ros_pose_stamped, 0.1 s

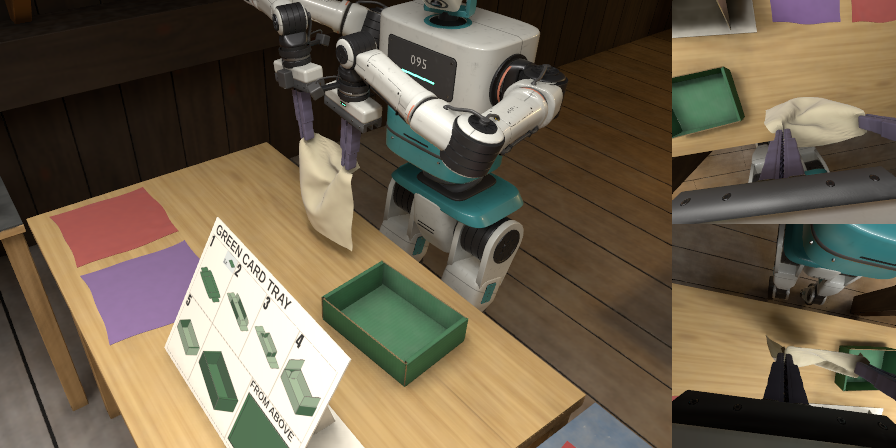R 337 -156 261, -3 13 -99, 2 99 13, 3. L 341 4 261, -4 -12 -99, -2 -99 12, 3. Base. Camera 1053 871 920, -50 -64 -59, -79 62 0
right_pose: {position: {x: 0.3366, y: -0.1563, z: 0.2612}, orientation: {x: -0.009, y: -0.998, z: -0.063, w: 0.018}}
right_gripper: {position: 0.0026}
left_pose: {position: {x: 0.3413, y: 0.0039, z: 0.2609}, orientation: {x: 0.998, y: -0.012, z: -0.020, w: 0.060}}
left_gripper: {position: 0.0026}
base: {forward: 0.0000, left: 0.0000, turn_left: 0.000}

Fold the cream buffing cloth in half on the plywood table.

right_pose: {position: {x: 0.3401, y: -0.1572, z: 0.2492}, orientation: {x: -0.009, y: -0.998, z: -0.063, w: 0.018}}
right_gripper: {position: 0.0038}
left_pose: {position: {x: 0.3446, y: 0.0040, z: 0.2489}, orientation: {x: 0.998, y: -0.012, z: -0.024, w: 0.062}}
left_gripper: {position: 0.0032}
